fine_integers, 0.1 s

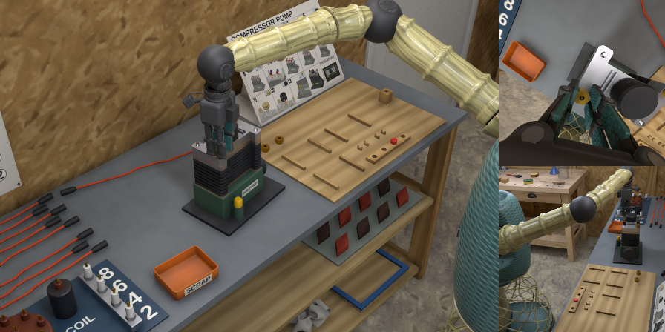R 783 116 242, 1 0 -100, 2 -100 0, 22. Camera 92 1217 1197, 38 -69 -62, -88 -48 -1
78264,11606,24220,31378,328,96,2155

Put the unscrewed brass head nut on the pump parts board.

78289,11579,24096,31155,3465,-23,0
